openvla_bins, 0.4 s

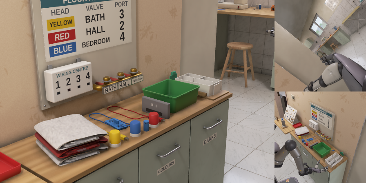R 606 -275 1724, -82 -34 46, 53 -19 82, 81, tips 13 -10 103, 18 89 104, 3 90 105, -11 90 102. Base. Camera 619, -1 -95 -32

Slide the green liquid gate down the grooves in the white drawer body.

125 128 130 128 128 128 255 128 128 128 128 128 128 128 128 128 128 128 128 176 170 162
